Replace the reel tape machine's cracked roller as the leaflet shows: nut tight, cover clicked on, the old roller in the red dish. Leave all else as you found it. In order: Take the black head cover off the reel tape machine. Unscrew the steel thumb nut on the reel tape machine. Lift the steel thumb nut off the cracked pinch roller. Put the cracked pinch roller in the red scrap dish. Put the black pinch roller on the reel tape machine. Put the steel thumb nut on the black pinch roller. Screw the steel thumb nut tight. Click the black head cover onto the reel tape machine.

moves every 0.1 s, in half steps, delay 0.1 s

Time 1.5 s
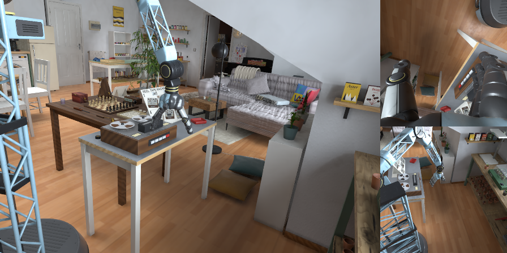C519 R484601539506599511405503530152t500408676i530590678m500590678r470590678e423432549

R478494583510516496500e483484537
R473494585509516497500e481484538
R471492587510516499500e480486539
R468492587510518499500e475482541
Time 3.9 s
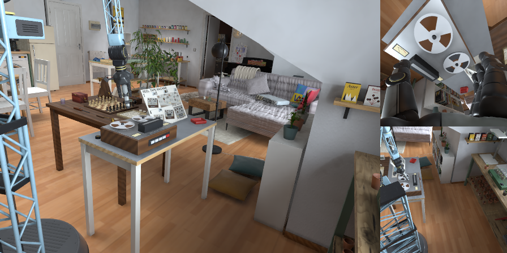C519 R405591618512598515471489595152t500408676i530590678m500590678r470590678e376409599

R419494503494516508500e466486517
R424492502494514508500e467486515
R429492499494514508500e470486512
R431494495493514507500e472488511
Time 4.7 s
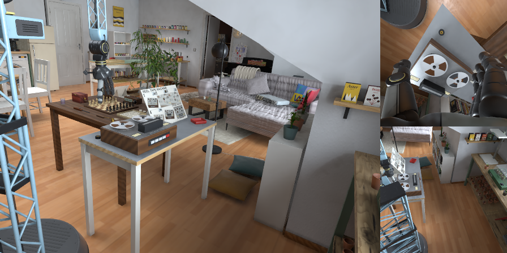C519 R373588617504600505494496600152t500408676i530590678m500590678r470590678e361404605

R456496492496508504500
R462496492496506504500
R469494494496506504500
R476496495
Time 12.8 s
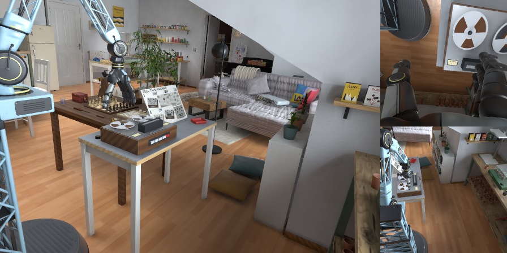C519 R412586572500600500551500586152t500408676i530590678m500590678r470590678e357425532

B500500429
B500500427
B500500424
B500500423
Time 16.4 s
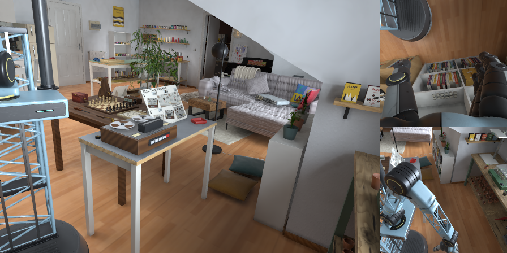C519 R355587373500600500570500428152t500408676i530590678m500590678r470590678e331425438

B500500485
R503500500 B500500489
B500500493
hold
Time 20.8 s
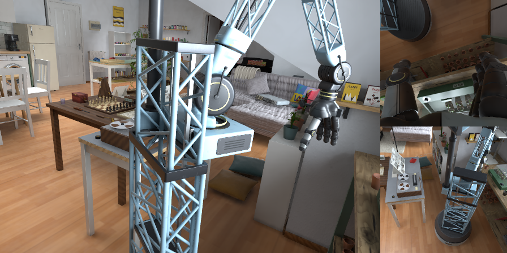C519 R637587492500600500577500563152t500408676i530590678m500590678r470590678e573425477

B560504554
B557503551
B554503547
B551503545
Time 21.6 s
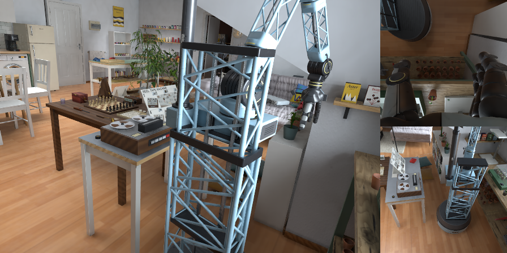C519 R654587560500600500554500584152t500408676i530590678m500590678r470590678e598425525

B535501529
B531501527
B528501523
B524500518
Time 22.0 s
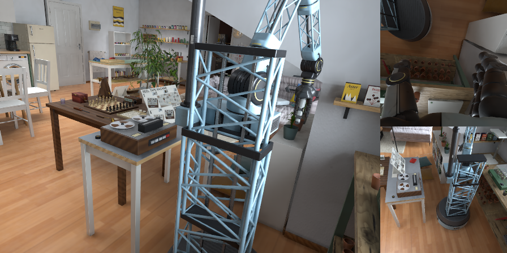C519 R655587582500600500545500589152t500408676i530590678m500590678r470590678e602425541

R501500499 B520500514
B515500513
B511500511
B508500508
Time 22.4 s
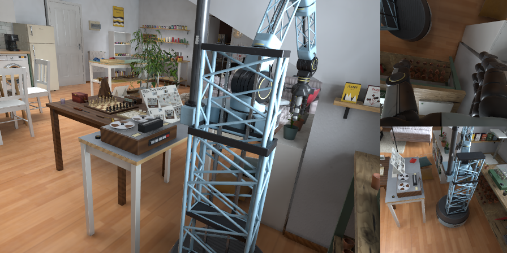C519 R656587593500600500541500591152t500408676i530590678m500590678r470590678e604425547

B504500505
B501500505
B500500510
B501500516
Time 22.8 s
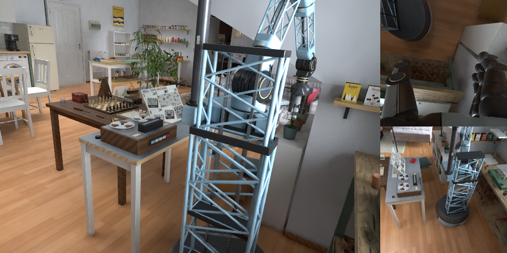C519 R656587596500600500540500592152t500408676i530590678m500590678r470590678e604425550

B502500522
B503500528
B504500534
R499500501 B504500539
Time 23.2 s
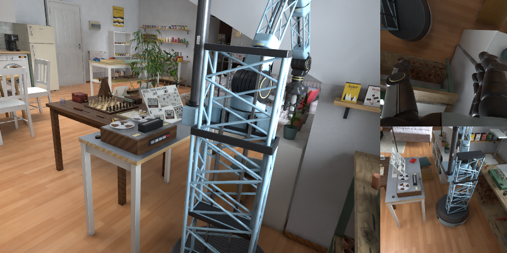C519 R649587604500600500533500594152t500408676i530590678m500590678r470590678e601425554

B504500544
B505500550
B506500556
R499500501 B507500560
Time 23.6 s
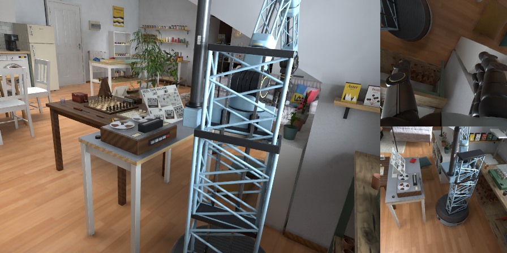C519 R635587617500600500519500598152t500408676i530590678m500590678r470590678e594425562

B507500564
B507501568
B507501571
B508501573
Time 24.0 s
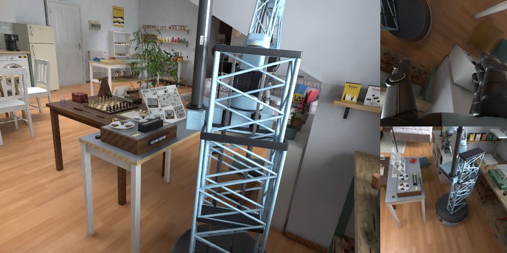C519 R612587633500600500499500600152t500408676i530590678m500590678r470590678e583425570

B508501575
B508501577
B508501579
B508501579
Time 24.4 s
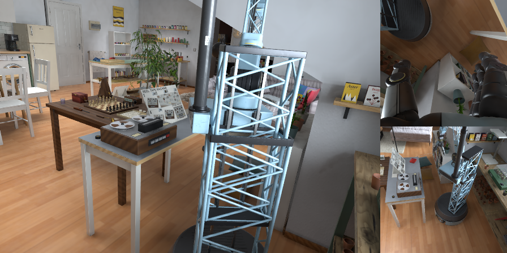C519 R583587644500600500476500597152t500408676i530590678m500590678r470590678e569425577

B508501579
B508501578
B508501577
B508501575
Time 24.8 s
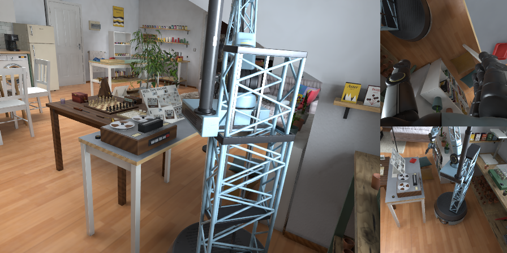C519 R551587649500600500454500589152t500408676i530590678m500590678r470590678e553425580

B508501573
B507501570
B507501567
B507501563
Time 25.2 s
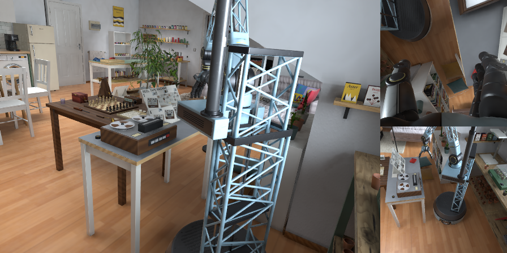C519 R521587646500600500435500576152t500408676i530590678m500590678r470590678e538425580

B506501558
B505501554
B505501549
B504501544
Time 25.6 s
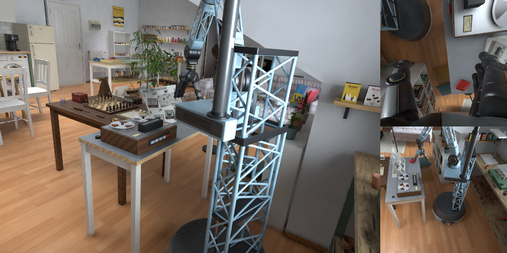C519 R500587640500600500424500565152t500408676i530590678m500590678r470590678e530425578

B504501537
B503501532
R501500501 B502501525
B501501519
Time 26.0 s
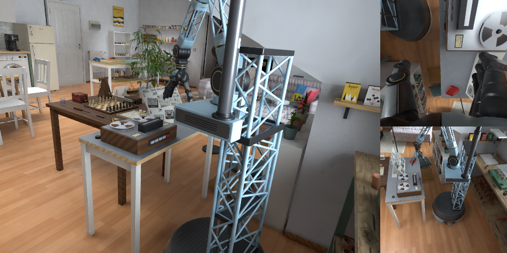C519 R485587633500600500417500555152t500408676i530590678m500590678r470590678e521425575

B501501513
R501500501
hold
hold
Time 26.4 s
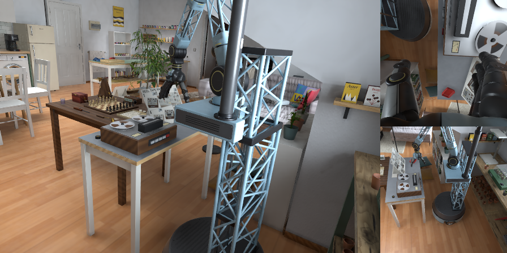C519 R481587631500600500415500552152t500408676i530590678m500590678r470590678e520425574

hold
hold
R482508487t500502500i500498500m500498500r500497500 B500500500
R462518473t500506500i500494500m500494500r500494500
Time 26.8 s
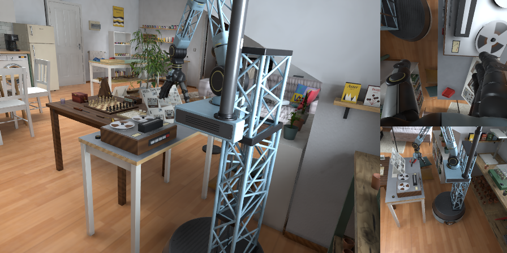C519 R480587630500600500415500553152t500408676i530590678m500590678r470590678e519425574

R443526461t500509500i500491500m500491500r500491500
R434530455t500511500i500490500m500490500r500490500
R430532451t500510499i500490499m500490499r500490499
R427532448t500508499i500489499m500489499r500490499
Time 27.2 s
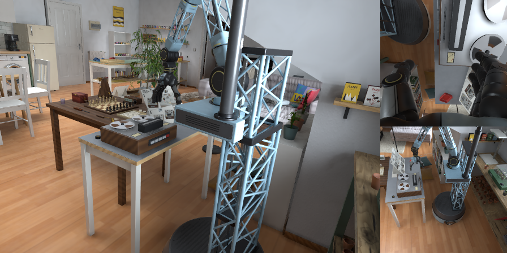C519 R466594621500600500415500553135t500420676i530578678m500578678r470577678e510428575

R427532448t500507500i500489500m500489500r500489500
R429532450t500506500i500489500m500489500r500489500
R434530455499498501500t500507500i500489500m500489500r500489500
R443526461t500507500i500489500m500489500r500489500
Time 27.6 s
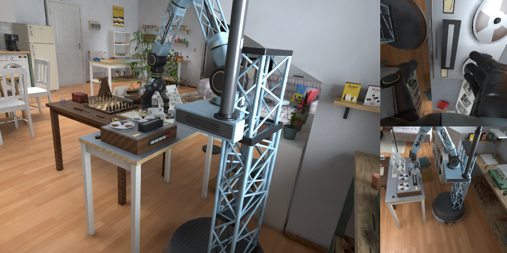C519 R451601610501600500415501552114t500427676i530564678m500564678r470564678e498432574

R457520470t500508499i500489500m500489500r500489500
R469514477t500509499i500489500m500489500r500488500
R485506487t500509500i500495500m500495500r500495500
Rt500510500i500495500m500495500r500495500
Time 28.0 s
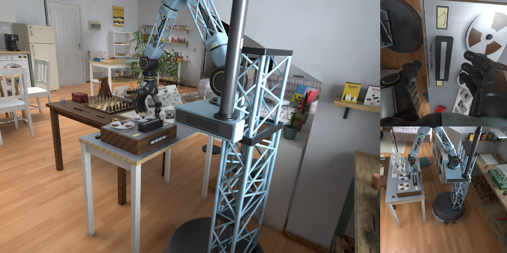C519 R444604605500600500414500552093t500436676i530552678m500552678r470552678e492435573

R500500500t500510500
Rt500499500i500499500m500499500r500499500
Rt500508500i500493500m500493500r500493500
Rt500501500i500499500m500499500r500499500
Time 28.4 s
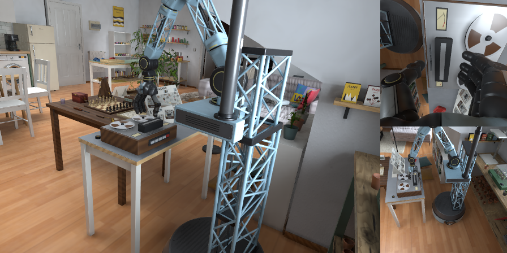C519 R444604605500600500414500552085t500442676i530550678m500550678r470550678e492435574

Rt500504500
Rt500504500i500499500m500499500r500501500
R503502503i500501500m500501500r500502500
R511520514t500503500i500501500m500501500r500501500
R519540526
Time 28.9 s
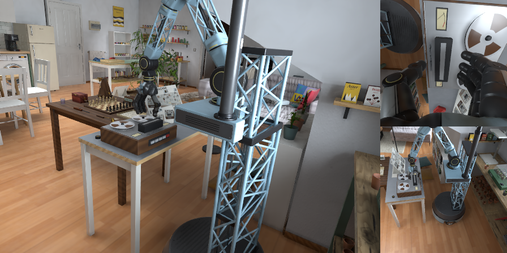C519 R444604605500600500414500552078t500447676i530548678m500548678r470548678e492435574

R519558529500502500500
R517564523
R511560511
R504548504
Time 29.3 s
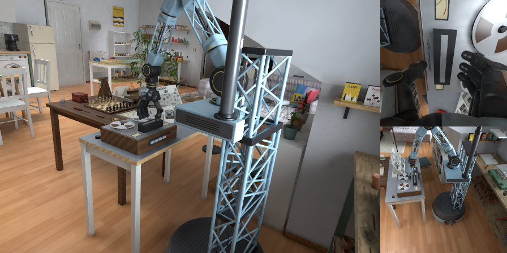C519 R448617611500600499415501552078t500448676i530549678m500549678r470549678e485444584

R501526501
hold
hold
hold
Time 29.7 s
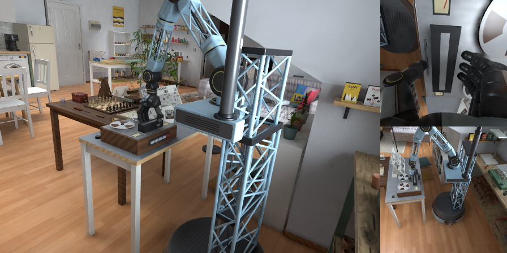C519 R448622611500600500415500552078t500448676i530549678m500549678r470549678e483446586

hold
Rt500503500i500496500m500496500r500496500
Rt500507500i500493500m500493500r500493500
Rt500510500i500490500m500490500r500490500
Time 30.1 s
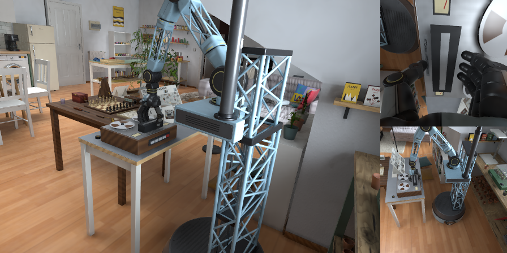C519 R448622611500600500415500552073t500450676i530546678m500546678r470546678e483446586

Rt500512500i500489500m500489500r500489500
Rt500512500i500488500m500488500r500488500
Rt500512500i500488500m500488500r500488500
Rt500502500i500499500m500499500r500499500
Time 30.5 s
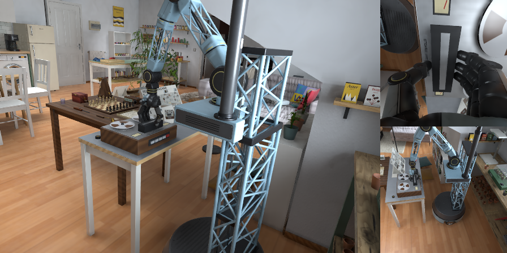C519 R448622611500600500415500552050t500461676i530535678m500535678r470535678e483446586

R501500499t500510497i500497499m500497499r500497499
Rt500519494i500492497m500492497r500492497
Rt500524492i500488497m500488497r500488497
hold
